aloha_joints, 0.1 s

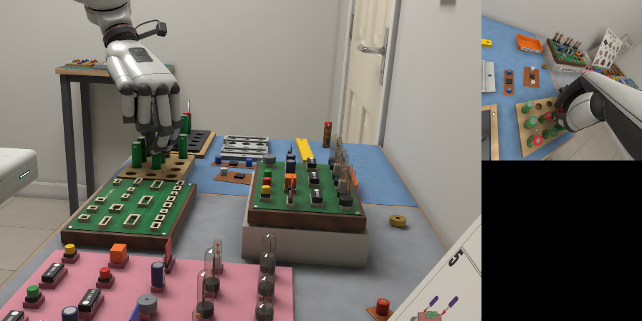R joints -7 -7 129 -57 49 68, 532 -34 70, 0 0 -100, 71 -70 0, 8, tips 22 53 176, 34 83 178, 9 81 177, -14 57 88, -30 57 79. Torso joints 366. Base. Camera 769 -942 338, -8 95 -31, 100 9 4
[-0.121, -0.129, 2.250, -0.999, 0.863, 1.187, 0.06, 0.022, 0.053, 0.176, 0.034, 0.083, 0.178, 0.009, 0.081, 0.177, -0.014, 0.057, 0.088, -0.030, 0.057, 0.079, 0.366, 0.000, 0.000, 0.000]

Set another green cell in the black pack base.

[-0.120, -0.166, 2.210, -0.965, 0.928, 1.093, 0.00, 0.022, 0.064, 0.173, 0.033, 0.078, 0.176, 0.009, 0.076, 0.175, -0.014, 0.058, 0.084, -0.030, 0.058, 0.076, 0.366, 0.000, 0.000, 0.000]
